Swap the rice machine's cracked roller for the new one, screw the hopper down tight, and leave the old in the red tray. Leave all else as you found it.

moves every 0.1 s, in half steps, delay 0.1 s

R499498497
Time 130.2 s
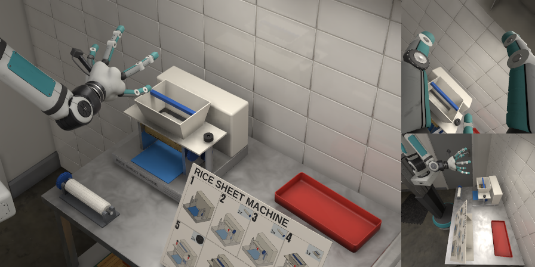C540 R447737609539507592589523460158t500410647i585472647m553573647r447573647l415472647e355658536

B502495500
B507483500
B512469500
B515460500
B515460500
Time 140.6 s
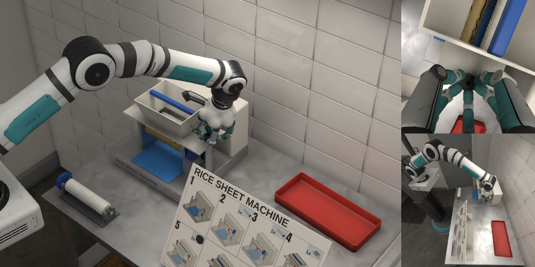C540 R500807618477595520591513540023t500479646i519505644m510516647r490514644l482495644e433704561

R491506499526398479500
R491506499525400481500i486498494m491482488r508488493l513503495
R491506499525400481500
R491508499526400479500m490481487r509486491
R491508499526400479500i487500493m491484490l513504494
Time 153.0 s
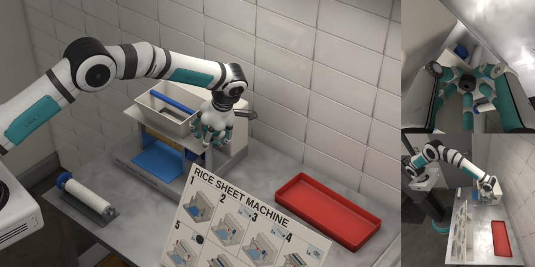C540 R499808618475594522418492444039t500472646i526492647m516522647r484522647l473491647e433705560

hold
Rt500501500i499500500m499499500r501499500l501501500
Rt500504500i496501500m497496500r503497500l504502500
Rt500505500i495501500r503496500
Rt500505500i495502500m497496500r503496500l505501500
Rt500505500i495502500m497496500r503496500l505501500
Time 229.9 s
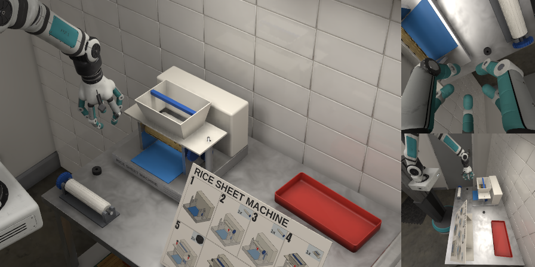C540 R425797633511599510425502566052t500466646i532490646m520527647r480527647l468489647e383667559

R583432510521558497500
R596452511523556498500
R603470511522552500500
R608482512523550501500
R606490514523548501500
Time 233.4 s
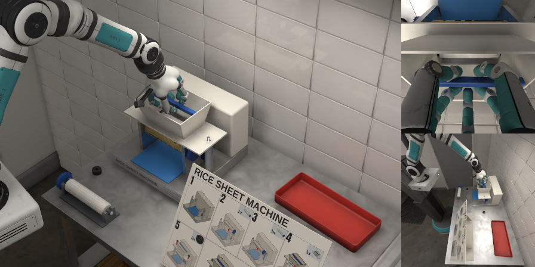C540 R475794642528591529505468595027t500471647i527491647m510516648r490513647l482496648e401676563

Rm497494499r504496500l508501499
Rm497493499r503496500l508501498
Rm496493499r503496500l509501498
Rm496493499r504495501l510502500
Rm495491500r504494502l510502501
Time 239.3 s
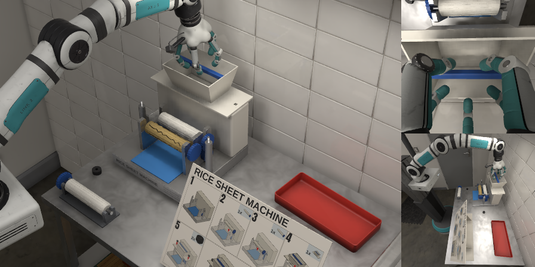C540 R495773665516598513511485598075t500453646i542486647m526536647r474536646l458486647e416704581

R476474467508518498500t500491500i510497500m506508500r494508500l490497500
R471492464511522498500t500495500
R466502461514524497500t500499500
R464506457516528498500
R462508453517530499500
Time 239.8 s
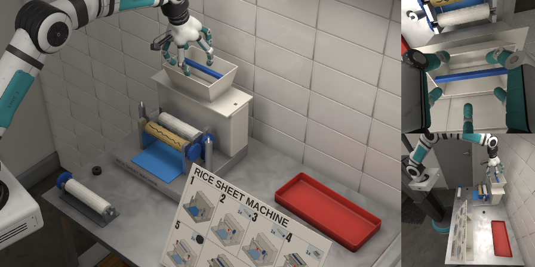C540 R488767658521596518527476593099t500442647i555482647m534546647r466546646l445482647e408686572

R461514450517532499500
R458520448519534501500
R455528448523536501500
R456540447528540502500
R460560449533546505500
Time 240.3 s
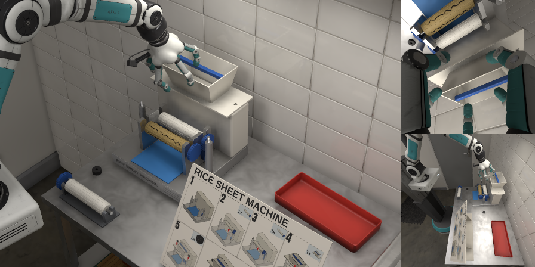C540 R477773645529591528554460574099t500442647i555482647m534546647r466546646l445482647e396671559

R462578453537550506500
R466592458540550508500
R470602463542548509500
R480604472533540508500
R488596485524526507500
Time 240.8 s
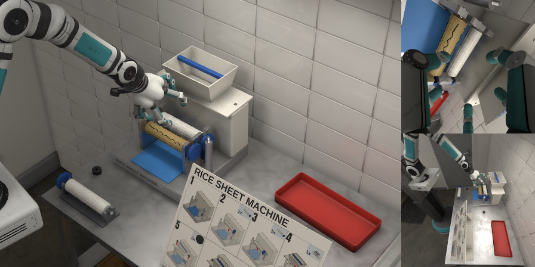C540 R467795634540581543581447524099t500442647i555482647m534546647r466546646l445482647e395670556

R496572495515512503500
R501546498504504501500
R501520498
hold
R499498497
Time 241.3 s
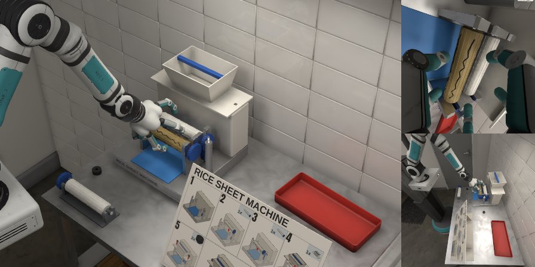C540 R466813633544577547585447507099t500442647i555482647m534546647r466546646l445482647e402677564

hold
R503502499
R508518506
R514534512
R516536516
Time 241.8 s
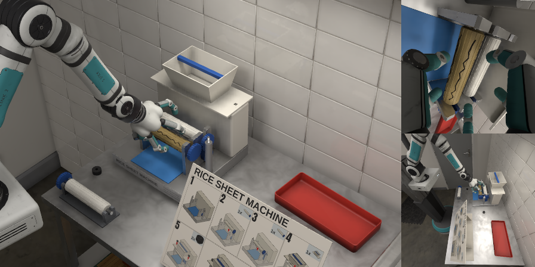C540 R467814633544577547585447508099t500442647i555482647m534546647r466546646l445482647e404679566

R514528514
R508514506501500498500
R503502499
R499498497
hold
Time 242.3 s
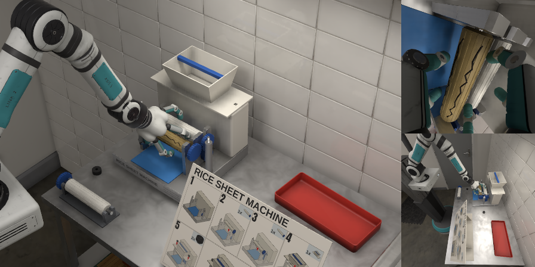C540 R470821637544577547584447508099t500442647i555482647m534546647r466546646l445482647e408685570

hold
hold
Rt500504500i497501500m498497500r502497500l503501500
Rt500505500i495501500m497496500r503496500l505501500
Rt500505500m497496500
Rt500505500i495502500m497496500r503496500l505502500
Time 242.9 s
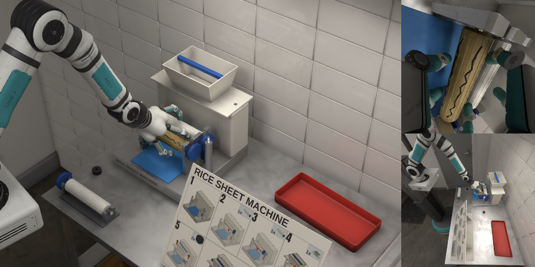C540 R470821637544577547584447508093t500446647i552483647m532544647r468544646l448483647e408685570

Rt500505500i495502500m497496500r503496500l505502500
Rt500505500i495502500m497496500r503496500l505502500
Rt500505500i495502500m497496500r503496500l505502500
Rt500505500i495502500m497496500r503496500l505502500
Rt500499500i495501500m497496500r503496500l505502500
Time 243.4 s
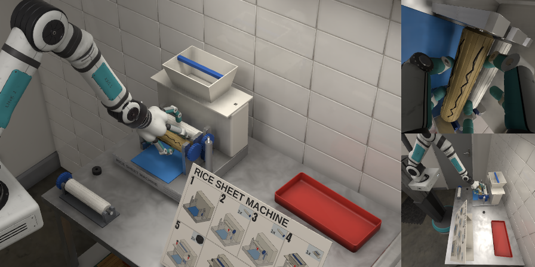C540 R470821637544577547584447508078t500453647i545486647m528538647r472538646l454485647e408685570

Rt500499500i495501500m497496500r503496500l500500499
Ri495501500m497496500r503496500l499500500
Ri495501500m497496500r502496500
Ri495501500m497496500r502496500
Ri495501500m497496500r502496500
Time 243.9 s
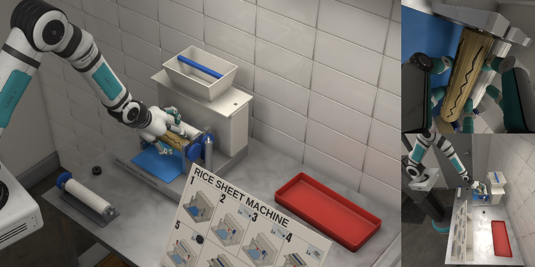C540 R470821637544577547584447508070t500451647i540488647m524532647r476534647l453485647e408685570

Ri494501500m497496500r503496500
Ri494501500m497496500r503496500
Ri494501500m497496500r503495500
Ri493501499m497496500r503495500
Ri493502499m497496500r503495500
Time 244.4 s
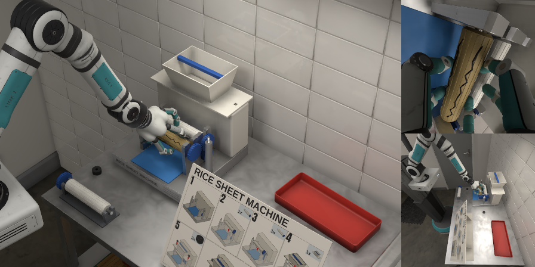C540 R470821637544576547584447507063t500451647i536489648m520527647r479531647l453485647e408685570

Ri492501499m497496500r503494500
Ri493501499m497496499r503494499
Ri493501499m496496500r503493499
Ri493501499m497496500r503493499
Ri493501499m497496500r503493499
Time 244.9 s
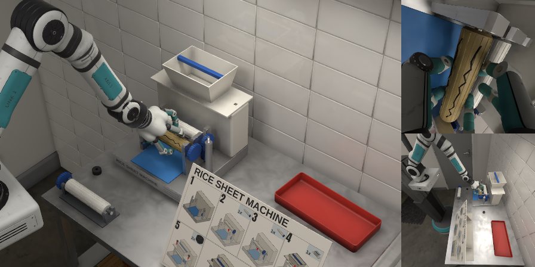C540 R470821637544576547584447508055t500451647i530492647m515521647r483526647l453484647e408685570

Ri493500499m497496500r503493499
Ri492500499m497496500r503493499
Ri492500499m497496500r503493499
Ri492500499m497495500r503492499
Ri491501499m497495500r503492499
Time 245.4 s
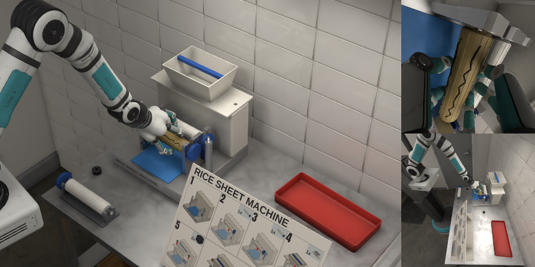C540 R470821637544576547584447508047t500451647i526494648m511515647r487523648l453484647e408685570

Ri491501498m497495499r503491498
Ri490501498m496495500r504490498
Ri490500498m496496500
Ri490500498m497496500r504490498
Ri489500498m496494501r504490498
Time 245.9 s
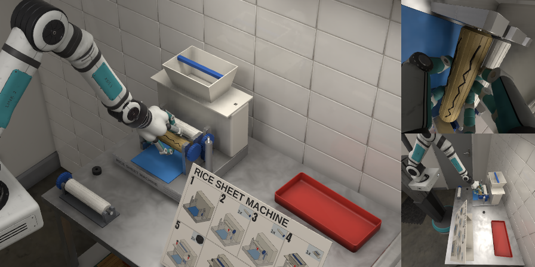C540 R470821637544576547584447508039t500450647i522496649m507509647r490519649l453484647e408685570

Rm499499499r504489497
Ri488500497r504489497
Rt500501499i488500497r504489497
Ri488500497r504489497
Ri488500497r504487499
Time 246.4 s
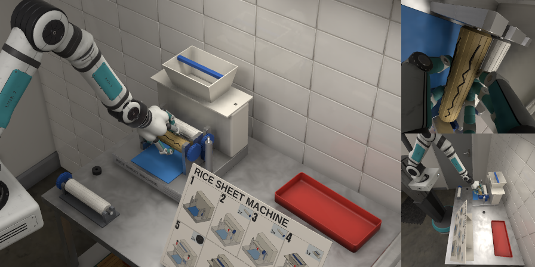C540 R470821637544576547584446508036t500449647i517498650m506509647r494515650l453483647e408685570

Rt500501500i486501499r505487499
Rt500504499i483501495m496494496r506485494l507504498
Rt500513498i475504484m489485489r512477482l519508495
Rt500522494i466506472m484478480r517469471l530512490
Rt500524493i465507470m483477478r517469470l532513488
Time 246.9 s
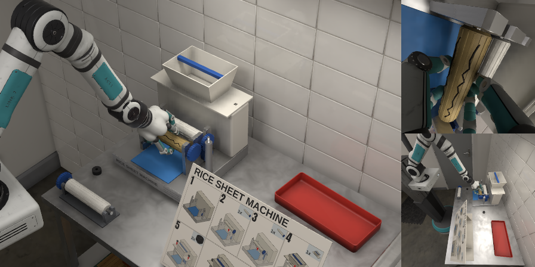C540 R471821637544576547584446507031t500450646i513500650m505506646r496512651l454483647e408685570

Ri466507472l530514489
Rm484479481
Rm485479481r517471473
Rl529515489
hold
R496486492
R496466492
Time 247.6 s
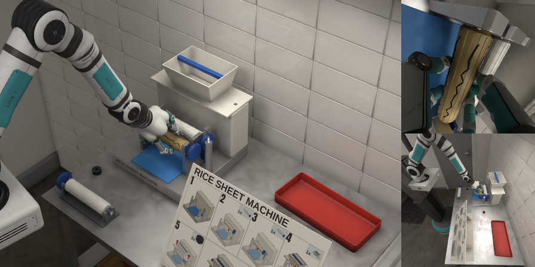C540 R471821637544576547584446508030t500451646i512499649m504505644r496511649l455482646e408685570

R494446491
R494430491i467507474m486479482l529517489
R496430492
R497438493
R501460498
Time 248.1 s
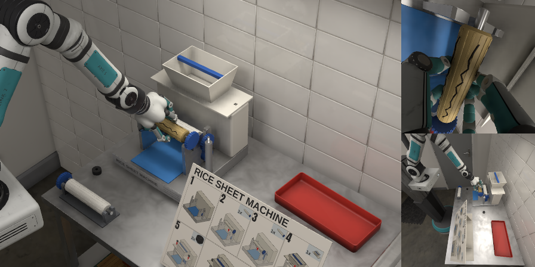C540 R470806636544576547584447508029t500451646i512499649m504505644r496511649l455481646e402677564

R503482499
R503492499
Rm487480483l529519489
hold
R506494484499502502500
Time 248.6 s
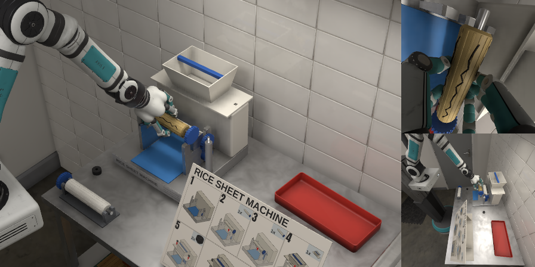C540 R470803637544577547584447508029t500451646i512499649m504505644r496511649l455481646e400674561

R518490469498506503500
R536486447494512506500
R551482424492516509500m488480483l528520488
R561478409491520511500
R563478403489522512500
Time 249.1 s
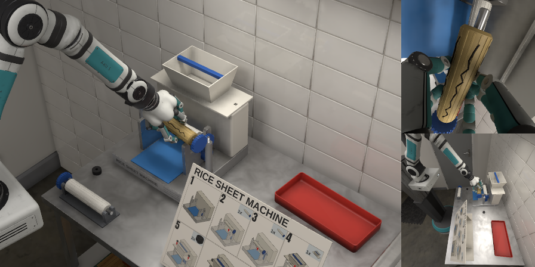C540 R479800624544581538587452501029t500451646i512499649m504505644r496511649l455481646e401673557

R572480404489520512500
R582482410489516512500m489480484l528521488
R593490430488512511500
R603498454489506509500
R604506481490498508500
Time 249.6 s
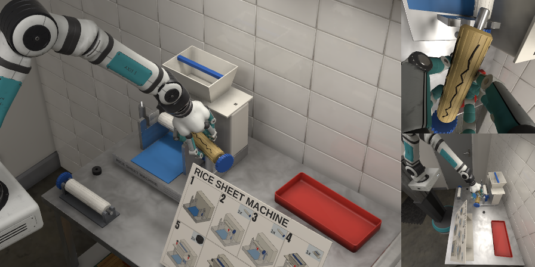C540 R501797602539589524592461493029t500451646i512499649m504505644r496511649l455481646e408673549

R599512506491494506500
R591516525492492504500
R584518537494488501500m489480485l528522488
R577518540497488498500
R574516540498488499500
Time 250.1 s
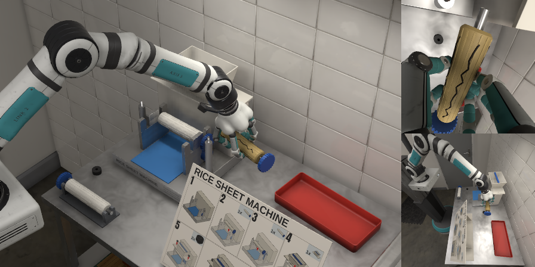C540 R527802607533592520594466503029t500451646i512499649m504505644r496511649l455482646e426691554

R570516540499488497500
R565516539501490496500
R555512532502492494500
R544508525502492494500m490479485l527523488
R528502516
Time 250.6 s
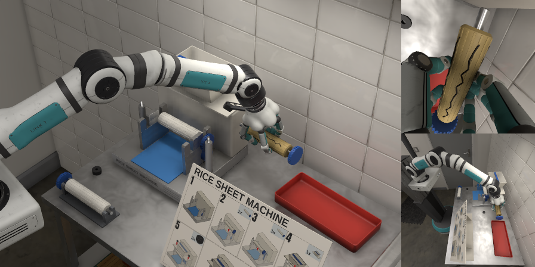C540 R545808617533592523593464512029t500451646i512499649m504505644r496511649l455482646e438713560

hold
R500496500
R497496498501500498500
hold
hold
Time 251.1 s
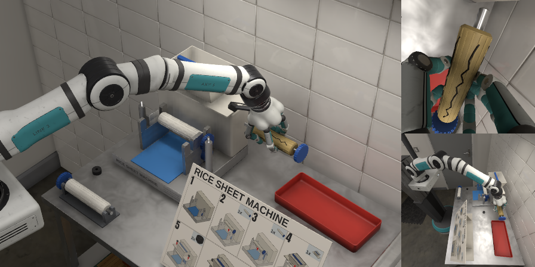C540 R548808619534591524592463513029t500451646i513499649m505505644r496511648l455482646e440719561

B501497500
B502487500
B504473500
B507460500
B509450500
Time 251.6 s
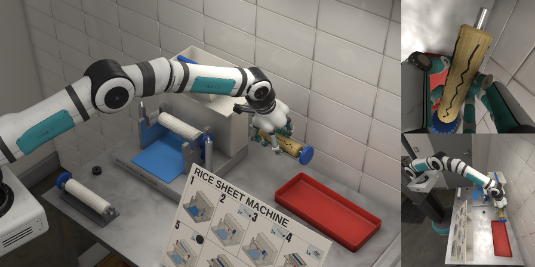C540 R553808614534591523592462513029t500451646i513499649m505505644r496511648l455482646e444719557

B510444500
B510442500
Rm491479485l526524488 B509444500
B508450500
B507459500
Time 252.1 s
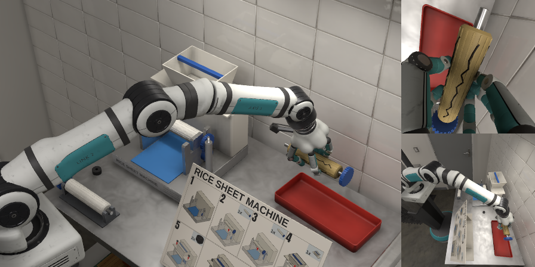C540 R577808593534591524592463513029t500451646i513499649m505505645r496511648l455482646e467718537

B505470500
B503484500
hold
hold
hold
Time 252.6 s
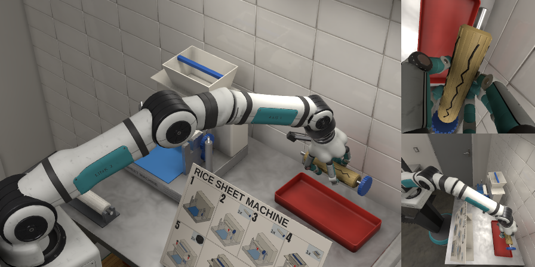C540 R585808586534591524592463513029t500451646i513499649m505505645r496511648l455482646e477718527

hold
hold
hold
Rm491480486r517471474
hold
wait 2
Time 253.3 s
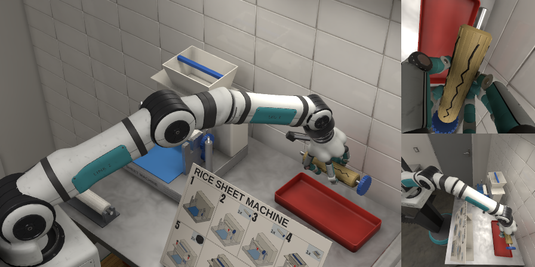C540 R585808586534591524592463513029t500451646i513499649m505505645r496511648l455483646e477719527

R498514496
R499536497
R499560497
R499572497
R499578494
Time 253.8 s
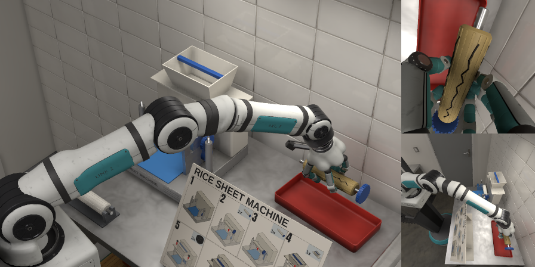C540 R585819586534591524592463513029t500451646i513499649m505505645r496511648l455483646e478723528

R501570496
R499552497
R498532499
R497514498
Rm492480487l525525488
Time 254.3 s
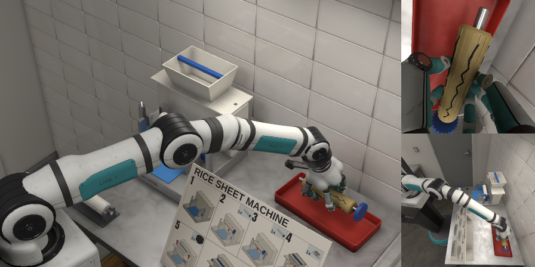C540 R586834585534591524592463513029t500451646i513499649m505505645r496511648l455483646e480736529

hold
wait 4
R496496499
hold
hold
hold
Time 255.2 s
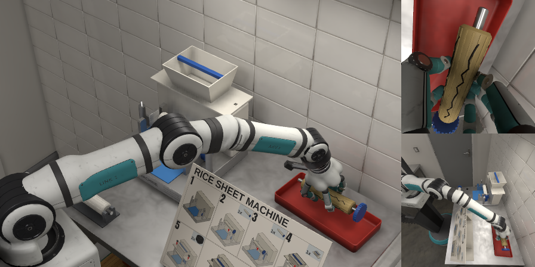C540 R585835585534591524592463513030t500451646i513499649m505505645r497511648l455483646e480736529

R498510496
R495528497
R493540496
R493538496
R495528497
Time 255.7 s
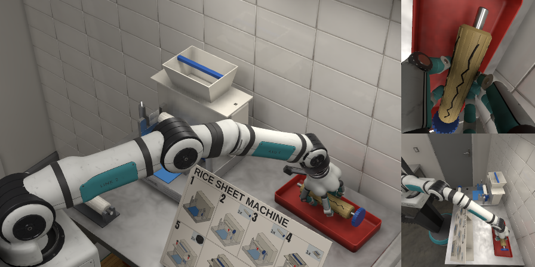C540 R585842585534591524592463513030t500451646i513499649m505505645r497511648l455483646e481741529

R497518498
R498506499
hold
hold
hold
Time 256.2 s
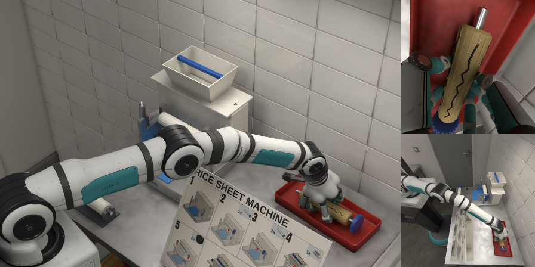C540 R585846585534591524592463513030t500451646i513499649m505505645r497511648l455483646e481744529

Rt500512497i481504489m495490494r509484489l515511496
Rt500501500i499500500m500499500r500499500l501500500
Rt500499500i501500500m500501500r500501500l499500500
R497496498r500500499
Rt500500499i499500499m500500499r500499499l499502500
Ri499499499m501501500r500499499
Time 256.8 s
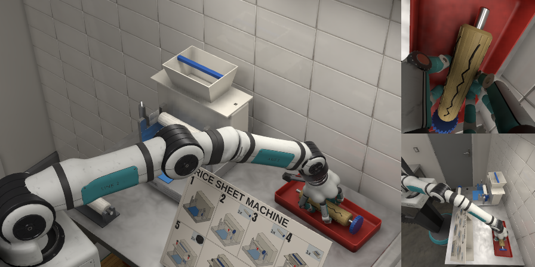C540 R585846585534591524592463513035t500448646i516499650m506507645r495514649l453480647e481744529

Rt500496500i502498499m503504500r498502499l495501500
Rt500491501i506495498m507511501r493505498l491501500
Rt500487500i511493497m511516501r489509497l487501499
Rt500484500i517491497m513520501r486514498l486499499
Rt500481499i520492499m514521501r486516500l489497500
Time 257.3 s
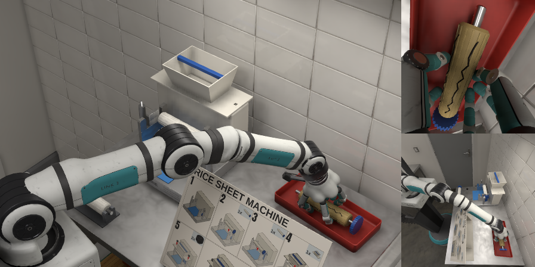C540 R585845585534591524592462513050t500441646i521495648m512516646r490518647l445482647e481743529

Rt500479499i521493500m514521501r486518501l491496501
Rt500480497i519494500m513518500r487516500l494497500
Rt500483497i516495500m510514500r489514499l498499500
Ri512496500r492510500
Rr495506500l502501500
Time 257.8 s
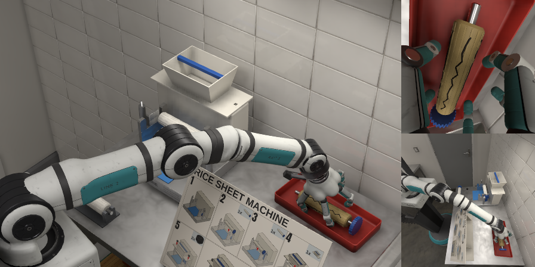C540 R585844585533591524592463513110t500421645i551484647m532545647r469543647l432478647e481744529

R493510496t500493499l503501500
R492508497t500494499l503501500
Rl503501500
R492506497l503501500
Rt500497500l503501500
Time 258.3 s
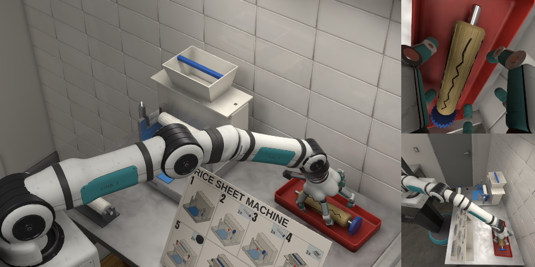C540 R585843585533591524592463513117t500418645i556482647m534548647r465547647l435479647e481743529

R492504497l503501500
Rt500498500l503501500
Rt500498500l503501500
Rt500499500l503501500
Rl503501500
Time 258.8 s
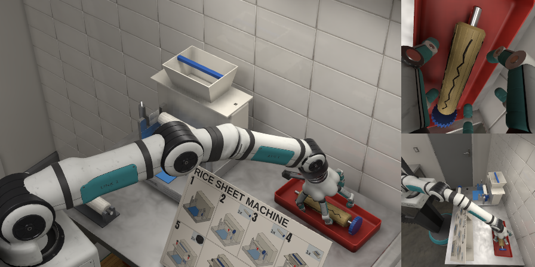C540 R584843585533591524592463513116t500419646i556482647m534548647r465547647l439480647e481742529

Rl503501500
Rt500499500l503501500
hold
hold
Rt500499500
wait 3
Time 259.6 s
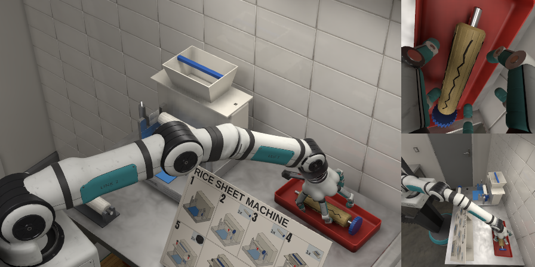C540 R584843585533591524592463513116t500420647i556482647m534548647r465547647l443482647e481742529

Rt500499500
Rt500500499
Rt500500499
Rt500500499
Rt500500501
hold
hold
Rt500499500
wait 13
Rt500498499
hold
hold
hold
hold
hold
hold
Rt500499500
hold
hold
hold
hold
hold
Rt500499501
hold
R498502496t500508501i502499500m502502500r499502500l499500500
R493488493t500513500
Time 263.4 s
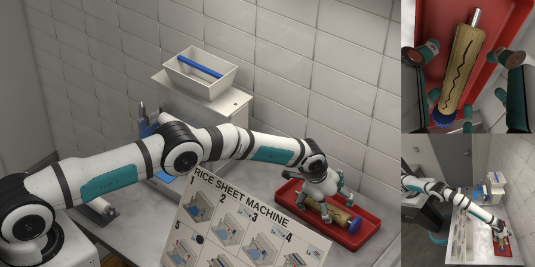C540 R584843585533591524592463513115t500421647i556482647m534548647r465547647l443482647e481741529

R489466491t500513500
R485434490t500510499
R480412491t500504500i498501500m499498500r501499500l502500500
R461410505504494501500t500507499i491503499m494492499r506492499l509503499
R438420521506488502500t500502500i501500500m500501500r500501500l499500500
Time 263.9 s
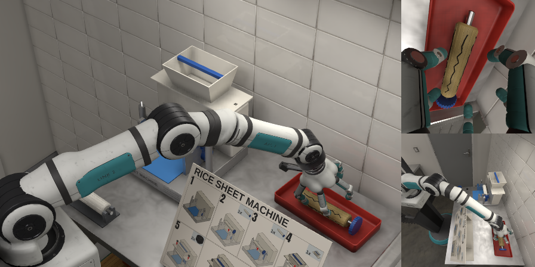C540 R581831583534591524592462513107t500436647i558481647m536549647r465549647l443482647e479725528

R419434535509484501500t500502500i503499500m502502500l497499500
R407444541509484501500
R402452542510484499500r498502500
R400454541509484497500
R396460536506484494500
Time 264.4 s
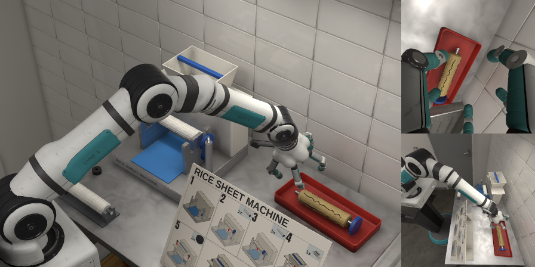C540 R559813593531588536589460522105t500439647i558482647m536549647r465549647l443482646e467700528

R394464532506484494500
R390470527504484493500
R388476523502486494500
R387484518499486494500
R386490512498486496500
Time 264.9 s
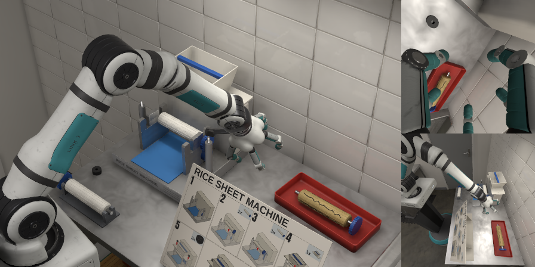C540 R526804603531584544582453533105t500439647i558481647m536549646r464549647l443481646e447680528

R383494509496486495500
R385496507494486494500
R383498506493486493500
R384498504493484493500
R384500504494482491500
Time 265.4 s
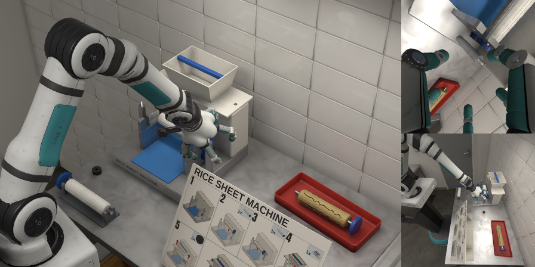C540 R494803606531585544573450546105t500439647i558481647m536549646r464549647l442481646e431671527

R384500504494480491500
R384502501494478491500
R384506497494478491500
R385512492492478490500
R385518488493476488500
